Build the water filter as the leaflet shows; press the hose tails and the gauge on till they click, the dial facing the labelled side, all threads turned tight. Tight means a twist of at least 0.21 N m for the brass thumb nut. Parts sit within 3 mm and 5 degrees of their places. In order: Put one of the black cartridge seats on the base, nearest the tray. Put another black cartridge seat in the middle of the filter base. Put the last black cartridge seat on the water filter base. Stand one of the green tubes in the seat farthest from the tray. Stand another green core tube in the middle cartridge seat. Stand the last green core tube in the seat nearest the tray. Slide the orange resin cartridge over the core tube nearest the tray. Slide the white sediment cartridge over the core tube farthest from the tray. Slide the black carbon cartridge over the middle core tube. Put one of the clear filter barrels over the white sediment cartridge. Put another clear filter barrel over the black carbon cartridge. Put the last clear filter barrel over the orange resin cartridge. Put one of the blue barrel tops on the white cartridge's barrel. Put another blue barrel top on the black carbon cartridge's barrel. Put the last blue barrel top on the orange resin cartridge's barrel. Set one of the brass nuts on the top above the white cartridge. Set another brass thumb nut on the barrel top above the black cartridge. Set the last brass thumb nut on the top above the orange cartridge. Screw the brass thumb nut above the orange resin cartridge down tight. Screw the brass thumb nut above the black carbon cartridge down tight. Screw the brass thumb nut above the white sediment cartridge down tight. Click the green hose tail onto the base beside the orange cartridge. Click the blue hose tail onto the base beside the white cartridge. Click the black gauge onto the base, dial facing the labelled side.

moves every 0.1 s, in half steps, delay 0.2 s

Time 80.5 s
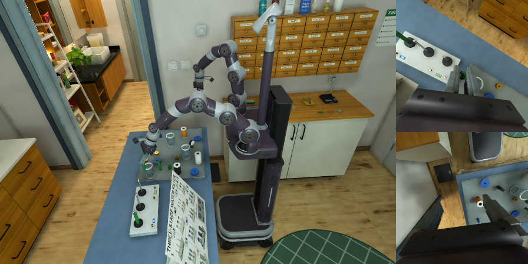C536 R490704640499600500503500400094e538608606 L403725490453585478458500591017e490639502

L496476392498480501500
L493476394498482501500
L495478403498484501500
L496482415498484501500
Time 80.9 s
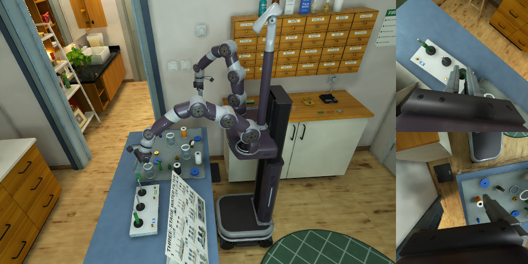C536 R490704640499600500503500400094e538608606 L401720466457586472445500584017e489640492

L498498435498488501500
L499514457500492500500
L499520478498496501500
L501522492498498501500
